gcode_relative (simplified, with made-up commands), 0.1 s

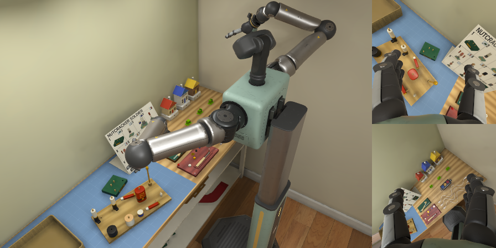R 402 -482 628, 63 -11 -77, -58 -73 -36, 126, tips 0 -75 145, 23 74 147, 0 74 147, -23 74 147. L 495 362 298, 67 27 -70, 54 -82 20, 126, tips 0 76 145, 23 -74 147, 0 -74 147, -23 -74 147. Base. Camera -372 1019 1366, 48 -60 -64, -80 -60 -4

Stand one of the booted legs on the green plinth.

T2 G91 G1 X-1.3 Y4.8 Z1.6 A2.6 B0.5 C-1.6 S126.1
